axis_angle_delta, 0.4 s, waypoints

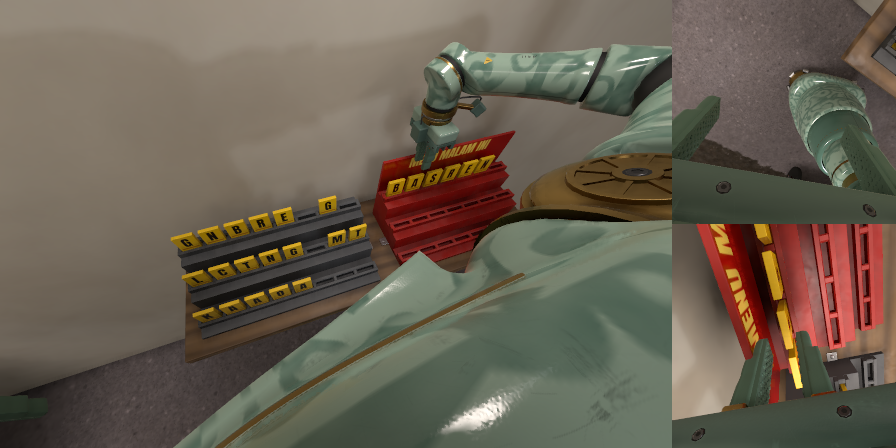R 338 -513 1031, -2 -6 -100, -94 33 0, 23. L 312 328 1070, 0 0 -100, 0 -100 0, 110. Base. Head -38 56. Camera 94 -44 1455, 44 -34 -83, -61 -79 0

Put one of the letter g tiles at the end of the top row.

right position: 5.6 15.6 0.0; rotation: -0.96 0.27 0.11 3.0
left position: 0.0 0.0 0.0
base: 0.0 0.0 0.0
